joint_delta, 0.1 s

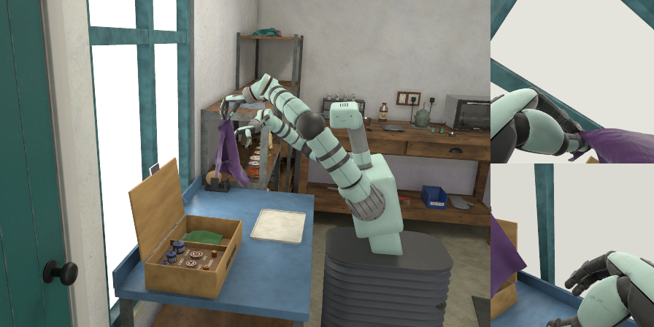R joints 77 74 -22 89 127 -77 58, 612 -224 301, -3 71 -70, 97 17 14, 40, tips 12 13 104, 18 66 106, 4 66 105. L joints 157 40 -102 64 117 -81 70, 632 12 463, 39 7 -92, -91 16 -37, 0, tips 13 -33 106, 18 -42 105, 6 -42 107. Torso joints 130. Base. Camera 291 1589 758, 16 -95 -28, -98 -17 3

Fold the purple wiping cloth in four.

R500500499500499500500501t500500500i500500500m500500500 Lt502474489i498516493m498510494 B500500500
